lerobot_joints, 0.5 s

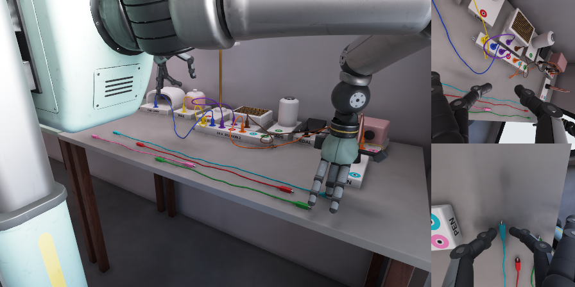R joints 109 79 -128 112 -72 -3 -58, 392 -452 807, -3 0 -100, -100 1 3, 21, tips 0 -20 145, 23 102 129, 0 18 146, -23 102 129. L joints 106 45 -89 136 -71 -12 -64, 481 73 1023, 45 -33 -83, 29 -82 49, 39, tips 0 30 145, 23 -103 129, 0 -28 147, -23 -102 129. Torso joints 690. Base. Camera -255 -529 1180, 77 50 -39, 54 -84 -1
{"right_j1.pos": 109.0, "right_j2.pos": 79.1, "right_j3.pos": -128.4, "right_j4.pos": 112.3, "right_j5.pos": -71.6, "right_j6.pos": -3.1, "right_j7.pos": -58.0, "right_grip.pos": 16, "right_thumb_x.pos": 0.0, "right_thumb_y.pos": -20.0, "right_thumb_z.pos": 144.8, "right_index_x.pos": 23.0, "right_index_y.pos": 102.5, "right_index_z.pos": 129.2, "right_middle_x.pos": 0.0, "right_middle_y.pos": 18.4, "right_middle_z.pos": 146.4, "right_ring_x.pos": -23.0, "right_ring_y.pos": 102.5, "right_ring_z.pos": 129.0, "left_j1.pos": 105.6, "left_j2.pos": 44.9, "left_j3.pos": -89.2, "left_j4.pos": 136.0, "left_j5.pos": -70.9, "left_j6.pos": -12.0, "left_j7.pos": -63.7, "left_grip.pos": 31, "left_thumb_x.pos": 0.0, "left_thumb_y.pos": 29.6, "left_thumb_z.pos": 144.8, "left_index_x.pos": 23.0, "left_index_y.pos": -102.7, "left_index_z.pos": 128.9, "left_middle_x.pos": 0.0, "left_middle_y.pos": -27.6, "left_middle_z.pos": 146.6, "left_ring_x.pos": -23.0, "left_ring_y.pos": -102.4, "left_ring_z.pos": 129.3, "t1.pos": 689.9, "forward.pos": 0.0, "left.pos": 0.0, "turn_left.pos": 0.0}

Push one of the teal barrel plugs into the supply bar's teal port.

{"right_j1.pos": 103.1, "right_j2.pos": 79.1, "right_j3.pos": -124.0, "right_j4.pos": 111.3, "right_j5.pos": -70.5, "right_j6.pos": -4.3, "right_j7.pos": -58.7, "right_grip.pos": 11, "right_thumb_x.pos": 0.0, "right_thumb_y.pos": -18.0, "right_thumb_z.pos": 145.3, "right_index_x.pos": 23.0, "right_index_y.pos": 102.0, "right_index_z.pos": 129.8, "right_middle_x.pos": 0.0, "right_middle_y.pos": 16.6, "right_middle_z.pos": 147.1, "right_ring_x.pos": -23.0, "right_ring_y.pos": 102.7, "right_ring_z.pos": 128.7, "left_j1.pos": 105.5, "left_j2.pos": 44.9, "left_j3.pos": -89.2, "left_j4.pos": 136.0, "left_j5.pos": -70.9, "left_j6.pos": -12.1, "left_j7.pos": -63.7, "left_grip.pos": 32, "left_thumb_x.pos": 0.0, "left_thumb_y.pos": 30.0, "left_thumb_z.pos": 144.7, "left_index_x.pos": 23.0, "left_index_y.pos": -103.7, "left_index_z.pos": 128.8, "left_middle_x.pos": 0.0, "left_middle_y.pos": -27.7, "left_middle_z.pos": 146.6, "left_ring_x.pos": -23.0, "left_ring_y.pos": -102.5, "left_ring_z.pos": 129.2, "t1.pos": 690.5, "forward.pos": 0.2, "left.pos": -0.1, "turn_left.pos": 0.0}
